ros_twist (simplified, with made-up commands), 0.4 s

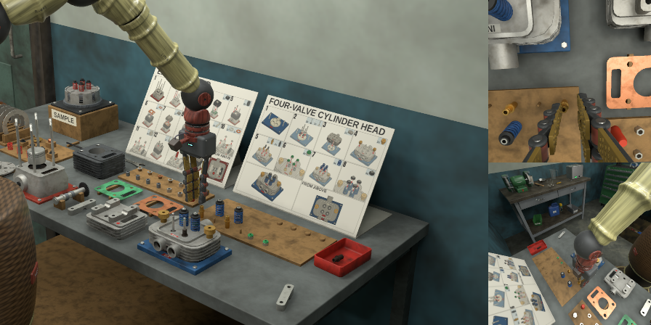R 573 290 76, 0 0 -100, -75 66 0, 22. Base. Camera 596 -1530 929, 5 92 -38, 100 -4 3

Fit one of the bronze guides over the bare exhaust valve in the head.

twist: {linear: {x: 0.015, y: -0.002, z: -0.006}, angular: {x: 0.00, y: 0.00, z: 0.00}}
gripper: {position: 0.022}
cmd_vel: {linear: {x: 0.000, y: 0.000}, angular: {z: 0.000}}
